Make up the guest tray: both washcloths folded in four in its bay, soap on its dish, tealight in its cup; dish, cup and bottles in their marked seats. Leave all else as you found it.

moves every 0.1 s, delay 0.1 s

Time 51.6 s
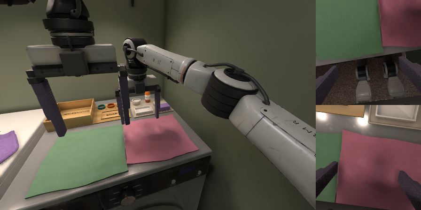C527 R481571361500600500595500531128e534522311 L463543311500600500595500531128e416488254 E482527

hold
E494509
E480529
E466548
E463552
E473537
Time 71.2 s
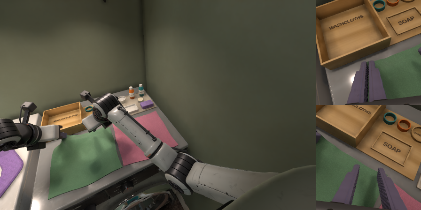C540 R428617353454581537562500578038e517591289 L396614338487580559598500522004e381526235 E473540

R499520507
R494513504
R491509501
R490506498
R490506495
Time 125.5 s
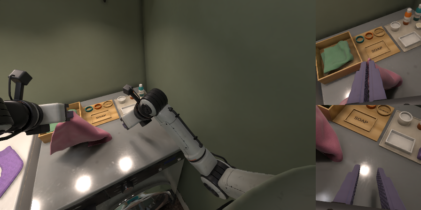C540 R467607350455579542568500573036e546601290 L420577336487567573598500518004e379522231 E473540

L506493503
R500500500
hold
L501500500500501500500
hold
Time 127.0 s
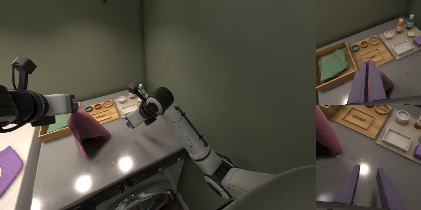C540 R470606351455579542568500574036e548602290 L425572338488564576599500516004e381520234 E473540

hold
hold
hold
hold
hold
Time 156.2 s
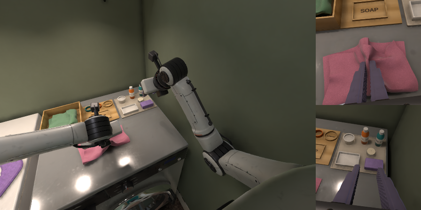C540 R488584377467571563589500546036e548593302 L439617338469582549585500553008e404540260 E473540

hold
hold
hold
L499497501
L493479507501502500500
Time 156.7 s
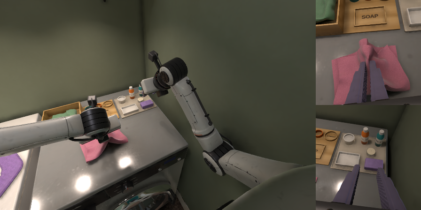C540 R487584377467571563589500546036e548593302 L439612338469582548585500553008e403538260 E473540

L487460514502504501500
L482453520502505501500
L480457525502504501500
L477469534502503501500
L475482542502502501500
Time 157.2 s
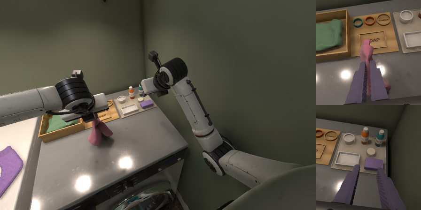C540 R487584377467571563589500546036e548593302 L430592349471580553588500548007e400528257 E473540

L473491546502501501500
L472497547503501501500
L472500546503501501500
L470501543503500501500
L463507530503500501500
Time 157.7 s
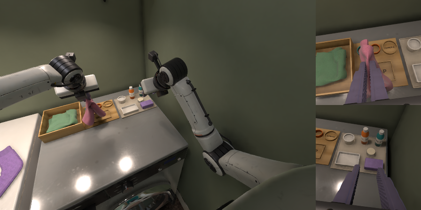C540 R488585376467571563589500546036e548593302 L415588373471578555589500546007e409530264 E473540

L455514514503501502500
L452519498
L454520487
L458520481500500500500
L460520479499500499500
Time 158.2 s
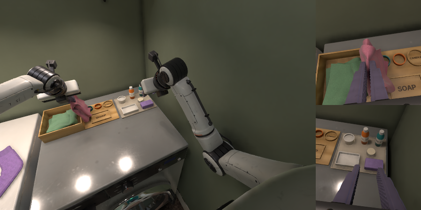C540 R487585376467571563589500546036e548593302 L391597375470576557589500546007e408537263 E473540

L462521479498500499500
L465522480498501499500
L471525483496501498500
L475527486495500497500
L483527491496500498500
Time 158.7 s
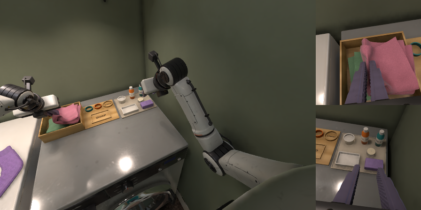C540 R488585377467571563589500546036e548593302 L372609365472580554589500546007e397542255 E473540

L491524495498500499500
L497515498499500500500
L499507499
hold
hold
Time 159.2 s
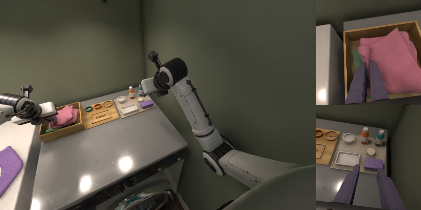C540 R487584377467570563589500546036e547593302 L368616363474581552589499546008e398547256 E473540

hold
hold
hold
L500505499499500500524
hold
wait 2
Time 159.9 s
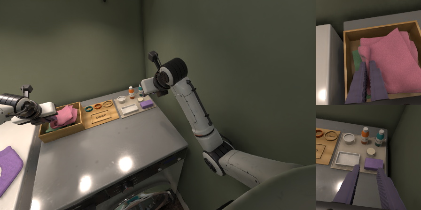C540 R487585377467571563589500546036e548593302 L368616363474581552589499546017e399547256 E473540

hold
hold
L502501501
L503497500
L504492499
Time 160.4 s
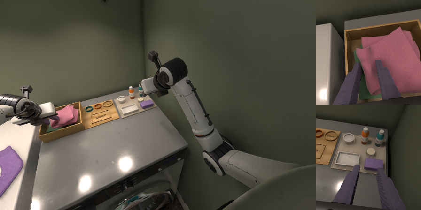C540 R488585377467571563589500546036e548593302 L368617363473582551589500546031e399547256 E473540

L504488495
L505485492
L504482491
L505483491
L505483491
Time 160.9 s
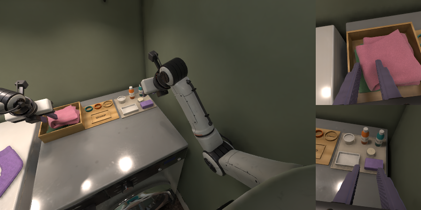C540 R487585377467571563589500546036e548593302 L370609359473582551589500546032e393542251 E473540

L504486492
L502492496
hold
L500500500
hold
L502495497
